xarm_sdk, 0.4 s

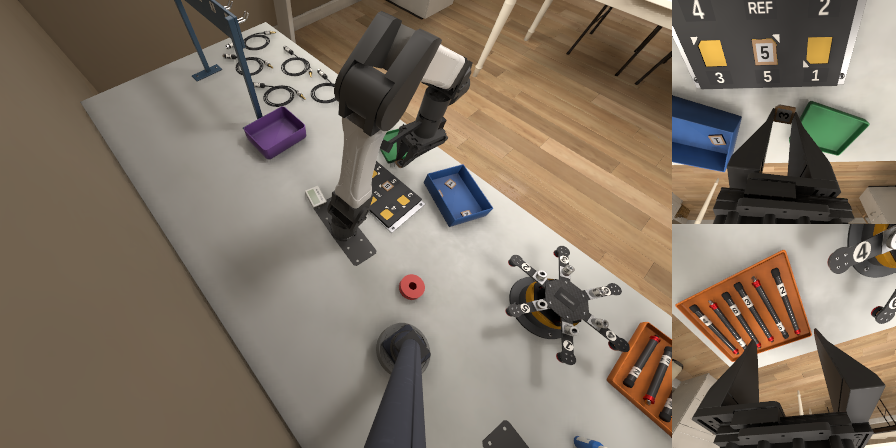R 398 -294 120, 4 2 -100, 4 100 2, 75. L 292 366 50, -1 0 -100, 9 100 0, 24. Camera -125 53 625, 25 38 -89, 84 -55 0
right.set_servo_cartesian([398.1, -294.3, 119.8, 178.6, 2.5, 177.6])
right.set_gripper_position(850)
left.set_servo_cartesian([292.3, 366.2, 50.1, 179.9, -0.5, 174.8])
left.set_gripper_position(272)

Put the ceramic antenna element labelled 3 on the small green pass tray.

right.set_servo_cartesian([398.1, -294.2, 119.7, 178.6, 2.5, 177.6])
left.set_servo_cartesian([333.7, 431.8, 48.5, 179.5, 0.2, 161.1])
left.set_gripper_position(241)
